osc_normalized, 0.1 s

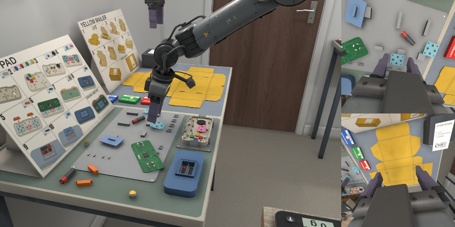R 370 -268 257, 0 0 -100, 0 -100 0, 94. L 256 164 47, 21 0 -98, 4 -100 1, 53. Base. Camera 9 964 470, 21 -87 -45, -97 -24 0

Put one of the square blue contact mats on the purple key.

[0.000, 0.000, 0.000, 0.000, 0.000, 0.000, -1.00, 0.001, 0.000, -0.013, 0.000, 0.000, 0.000, -0.14, 0.000, 0.000, 0.000]
